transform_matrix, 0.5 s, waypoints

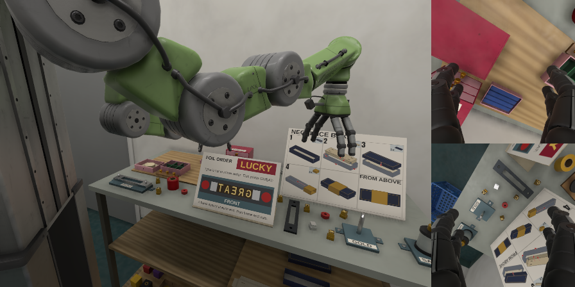R 635 36 279, 0 0 -100, 0 100 0, 126, tips 18 -74 147, 18 74 147, -18 74 147, -18 -74 147. L 409 478 149, 1 1 -100, -98 19 -1, 126, tips 18 72 147, 18 -73 146, -18 -73 146, -18 73 147. Base. Camera 142 -448 456, 27 92 -28, 96 -28 1
right matrix: -1.000 0.000 -0.002 0.635 0.001 1.000 -0.002 0.036 0.002 -0.002 -1.000 0.279; gripper: 0.126; thumb: 0.018 -0.074 0.147; index: 0.018 0.074 0.147; middle: -0.018 0.074 0.147; ring: -0.018 -0.074 0.147
left matrix: -0.192 -0.981 0.007 0.409 -0.981 0.192 0.005 0.478 -0.006 -0.006 -1.000 0.149; gripper: 0.126; thumb: 0.018 0.072 0.147; index: 0.018 -0.073 0.146; middle: -0.018 -0.073 0.146; ring: -0.018 0.073 0.147
base: 0.000 0.000 0.000

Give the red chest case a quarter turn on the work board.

right matrix: -1.000 0.000 0.000 0.635 0.000 1.000 -0.002 0.036 0.000 -0.002 -1.000 0.279
left matrix: -0.620 -0.785 -0.005 0.466 -0.785 0.620 -0.003 0.420 0.006 0.002 -1.000 0.147; thumb: 0.018 0.074 0.147; index: 0.018 -0.074 0.147; middle: -0.018 -0.074 0.147; ring: -0.018 0.074 0.147
